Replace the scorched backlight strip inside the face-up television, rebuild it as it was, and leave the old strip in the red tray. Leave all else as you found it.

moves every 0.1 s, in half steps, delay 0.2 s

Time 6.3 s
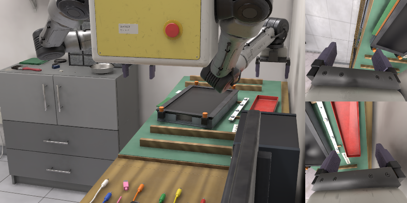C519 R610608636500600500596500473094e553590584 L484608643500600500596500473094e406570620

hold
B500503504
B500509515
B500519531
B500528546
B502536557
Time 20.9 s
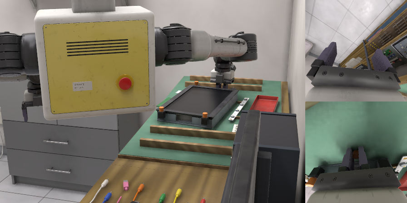C519 R574647703499600499591500458016e579578625 L388646632500600500598500522094e325588581

hold
hold
hold
hold
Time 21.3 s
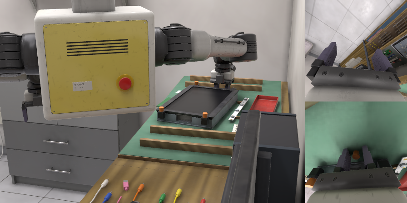C519 R574647703499600499591500459034e579578625 L388646632500600500598500522094e325588581

hold
R500494500
R500484500
R498468500
R490454502
R472448505
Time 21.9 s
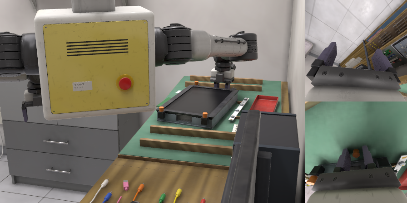C519 R574645703500600499591500459034e579577625 L388646632500600500598500522094e325588581

R454448510
R435452515e487478517
R421460517e477480527
R417472518
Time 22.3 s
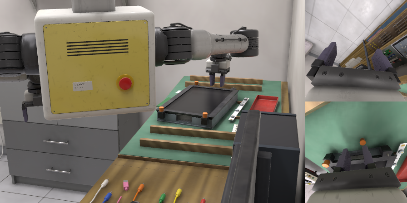C519 R567634704500600499591500459034e580573625 L388646632500600500598500522094e325588581

R419482517
R438492513
R460496510
R482500505
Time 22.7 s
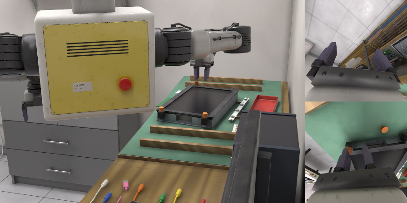C519 R549628708500600499591500459034e575571630 L388646632500600500598500522094e325588581

hold
R500500500
hold
R500500500
R500506500
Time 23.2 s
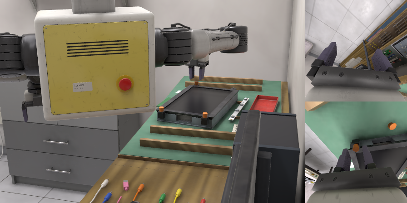C519 R546628709500600499591500459034e572571632 L388646632500600500598500522094e325588581

R502514500
R500524500
R500532500500500500473
R500528500
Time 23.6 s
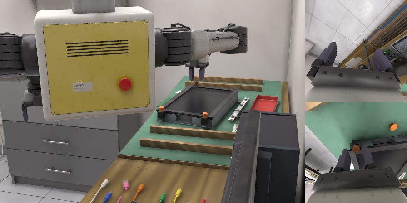C519 R546630709500600499591500459034e572572632 L388646632500600500598500522094e325588581

R500518500
R500508500
hold
hold
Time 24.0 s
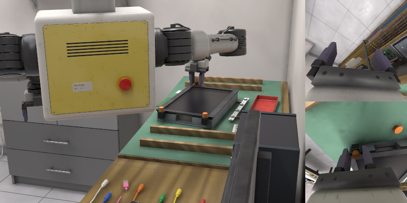C519 R546635709500600499591500459028e571574633 L388646632500600500598500522094e325588581

R500500500500502500491
R500500500500500500492
R500500500502500500492
R500500500504500498492
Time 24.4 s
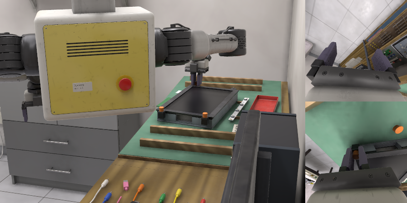C519 R546635709500600499591500458016e571574633 L388646632500600500598500522094e325588581

R500498500508500496500
R500498498514500493500
R500496498514500493500
R500498498510500496500
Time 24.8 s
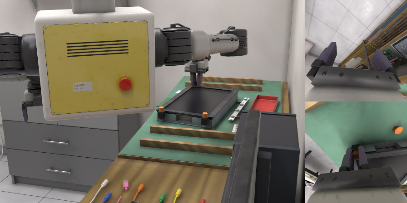C519 R546635709502600504591500458016e572574632 L388646632500600500598500522094e325589581

R500500498506500498500
hold
hold
R500500498496500502500
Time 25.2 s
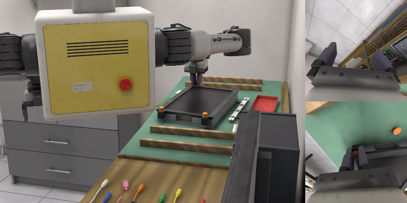C519 R546634709505599511591500458016e575573630 L388646632500600500598500522094e325589581

R500498498494500502500
R500494498490500504500
R502488500486500507500
R512484499488500507500
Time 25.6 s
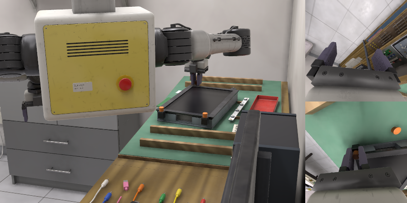C519 R546634709504600508591500458016e574574630 L388646632500600500598500522094e325589581

R524486499490500504500
R546498498e506494496
R560514497e512500489
R558538496e510510492
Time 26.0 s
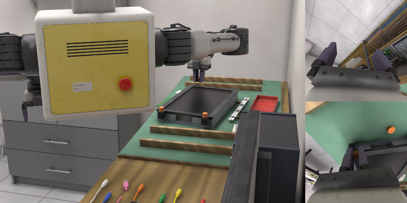C519 R550631709499600500591500458016e573573631 L388646632500600500598500522094e325588581

R544554496
R526548499
R514534499
R506516502
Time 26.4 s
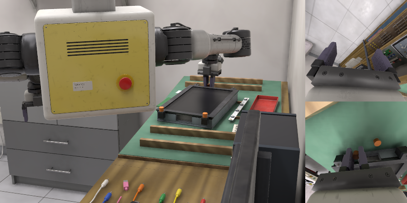C519 R561640708499600499591500458016e574575630 L388646632500600500598500522094e325588581

hold
R500500500
hold
hold
R500504500
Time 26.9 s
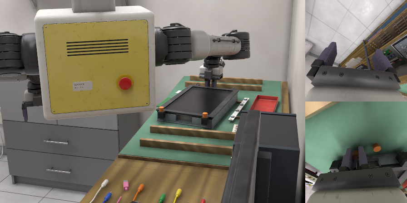C519 R562643708500600500591500458016e574577630 L388646632500600500598500522094e325588581

R500508500
R498514500
R498516500
R500514500
R500510500500500500518
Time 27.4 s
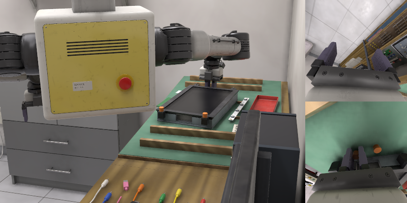C519 R562645708499600500591500458016e573578630 L388646632500600500598500522094e325588581

R500506500
hold
hold
hold
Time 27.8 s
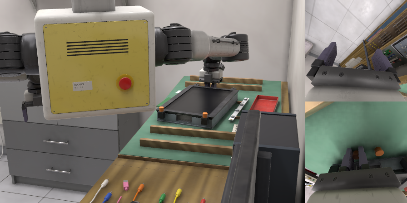C519 R562647708499600500591500458016e573579630 L388646632500600500598500522094e325588581

hold
hold
hold
R502492500 L504496500
R500480500 L508490502500498500460
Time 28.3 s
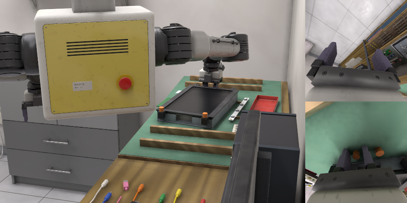C519 R562647708500600500591500458034e573579630 L388646632500600500598500522094e325588581

R498462500 L522482505500498500460
R494446496500498500500 L536476506500496500460
R478438489500492500500 L548474508500494500500
R459442476500486500500 L554476510500492500500
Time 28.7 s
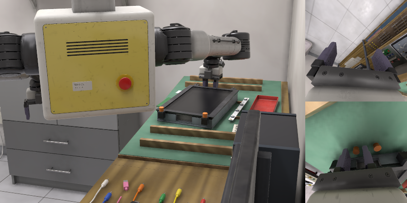C519 R561641708499600500591500458034e574577630 L391643633500600500597500523094e326588583

R434458463500478500500e521476485 L556476510500492500460
R418478451500472500500e517482487 L556476510500492500460
R408488446498470500500 L556476510500494500468
R408492446498468500500 L557476512500494500500
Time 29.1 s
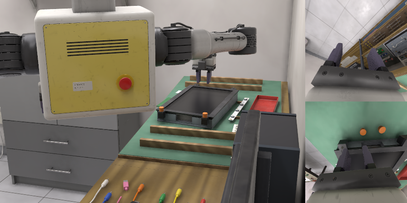C519 R551631702500600500595500470034e579572627 L403638635500600500596500529062e332588591

R406494446500468500500 L559478512500492500500
R404496446500468502500 L561480511500492500500e544494540
R404496446498468502500 L558482510500492500500e544492538
R404496446498468500500 L558482510500492500500
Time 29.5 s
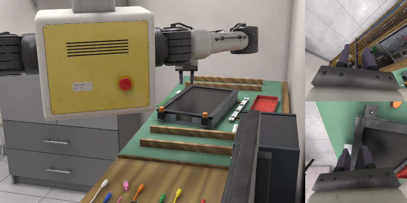C519 R531629690500600500600500493034e580571626 L415633637500600500594500534034e341588600

R406494446500470500500 L558484510500492500500
R406494446500470500500e471498525 L561486511500492498500
R408494446498468500500e465496530 L561488511500492498500
R406494448498468500500e459502532 L561488511500492500500
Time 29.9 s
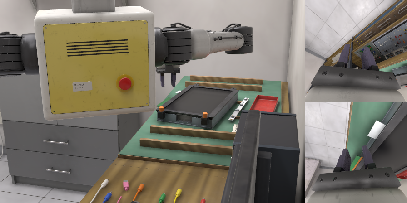C519 R511628678500600500599500516034e576571629 L428629639500600500592500540034e351587608

R410496450500470502500e455504532 L559490512500494500500
R416498452500472502500 L556494510500494500500
R436498463498478500500 L542498506500494500500
R461498478498488500500 L526498503
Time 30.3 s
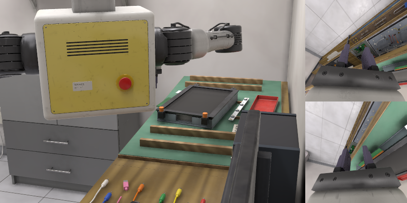C519 R491627667500600500592500539034e568571636 L441627642500600499590500544034e363587614

R480500489500494500500 L512498501
hold
hold
hold
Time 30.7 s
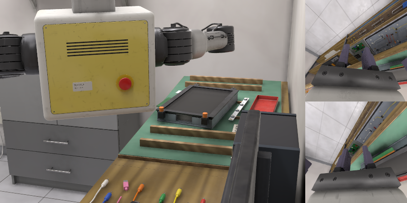C519 R483626662500600500588500547034e561572639 L446626643500600499589500546034e369587617

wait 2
B501501495
B502502486
L500500502 B502505475
B503507465
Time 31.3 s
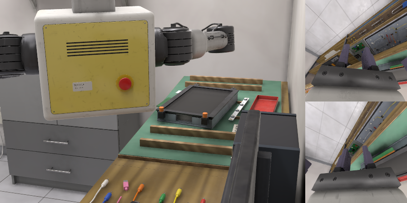C519 R484626662500600500589500546034e562572639 L446626643500600499589500546034e369587618

B505509455
B505511447
B505513439
B505514433
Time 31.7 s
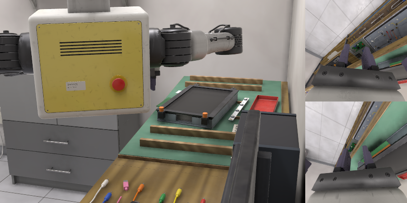C519 R493627660500600500593500537034e568572629 L454627644500600499593500537034e374587627

B505516428
B505518424
B504519420
B502519419
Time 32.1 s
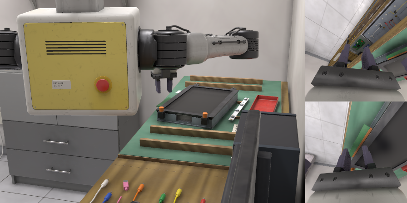C519 R511626652500600500598500518034e578572608 L469626645500600499598500518034e388587643

B501519419
B501519421
B499518423
B498517427
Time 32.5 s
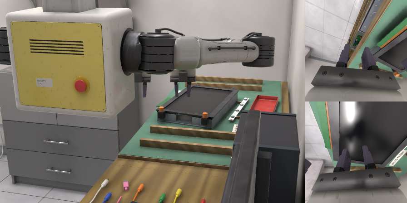C519 R528626637500600500600500494034e583572577 L486626639500600499600500494034e406587657

B498516432
B497514439
B496511446
B497509455
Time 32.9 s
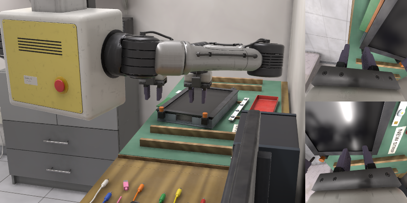C519 R540627618500600500596500472034e580572548 L499627630500600499596500472034e426587665

B498507464
B498505474
B498503484
hold
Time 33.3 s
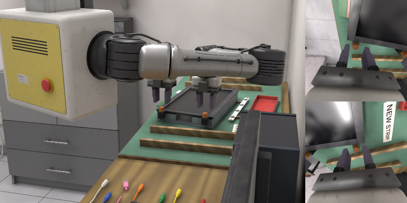C519 R546626604500600500591500459034e576572528 L507627621500600500591500459034e439587666

hold
hold
hold
hold
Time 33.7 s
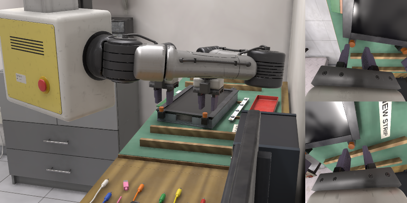C519 R546627601500600500590500457034e574572524 L508627619500600500590500456034e441587666

hold
hold
R500500502
R496502504 L496502504
